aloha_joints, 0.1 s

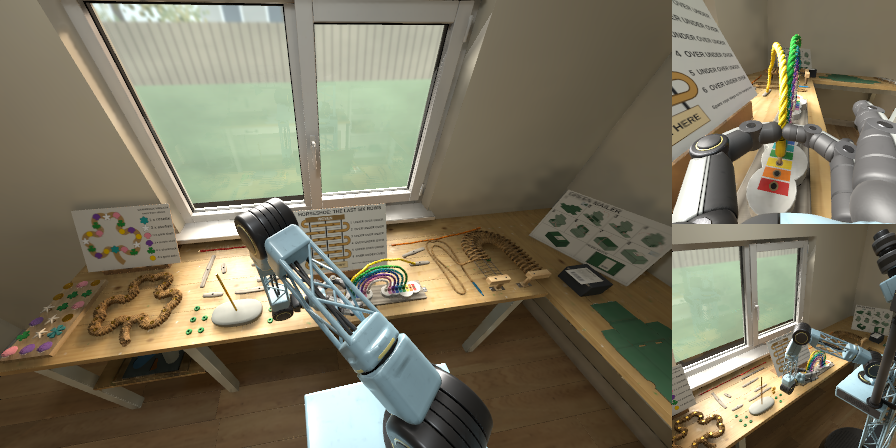R joints -35 65 -1 111 -62 89 -94, 548 35 89, 13 -99 -4, -99 -13 0, 0, tips 0 -15 158, 30 98 175, 0 8 160, -30 95 176. Torso joints 505. Base. Camera 24 188 906, 75 -14 -65, -19 -98 0
[-0.618, 1.135, -0.021, 1.934, -1.088, 1.550, -1.649, 0.00, 0.000, -0.015, 0.158, 0.030, 0.098, 0.175, 0.000, 0.008, 0.160, -0.030, 0.095, 0.176, 0.505, 0.000, 0.000, 0.000]

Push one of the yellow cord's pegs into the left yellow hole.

[-0.616, 1.143, -0.024, 1.931, -1.091, 1.544, -1.645, 0.00, 0.000, 0.001, 0.148, 0.030, 0.098, 0.175, 0.000, -0.018, 0.142, -0.030, 0.095, 0.177, 0.505, 0.000, 0.000, 0.000]
